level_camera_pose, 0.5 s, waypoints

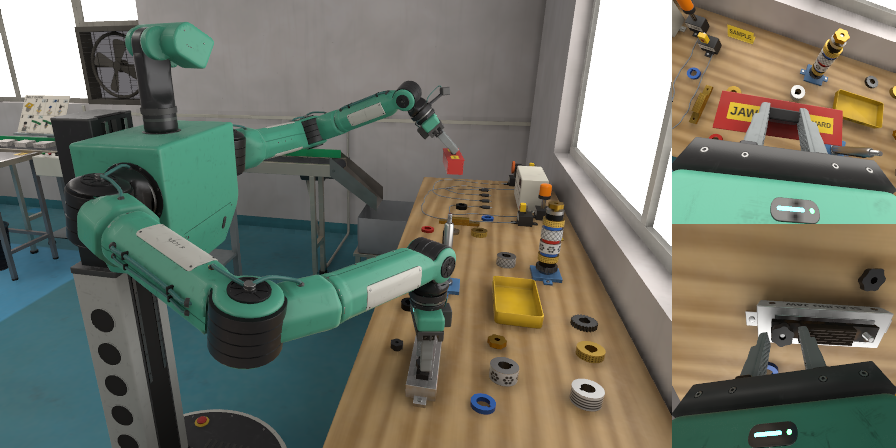R 163 577 789, 0 100 0, 2 0 100, 37. L 348 301 1440, 68 73 -9, -13 0 -99, 35. Base. Camera 1467, -1 35 94, 100 1 0
R541644447500600500502500600037 L587575610568573491487500401035 B500500500

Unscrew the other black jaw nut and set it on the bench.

R541644447501600500587500549037 L587575610568573491487500401025
